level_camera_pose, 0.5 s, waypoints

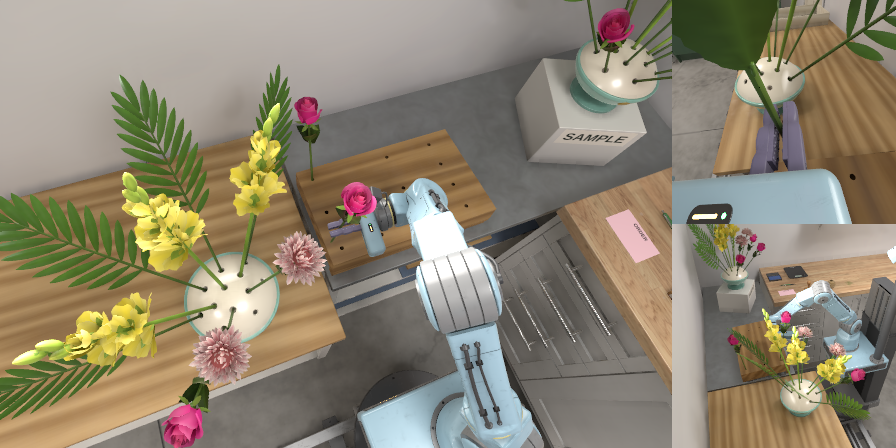R 51 768 316, -95 13 -28, -29 -13 95, 5. Base. Camera 1793, 6 92 39, 100 -7 0
R513692329405513472471487595005 B500500500

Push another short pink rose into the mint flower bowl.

R507691292412503453457458580007
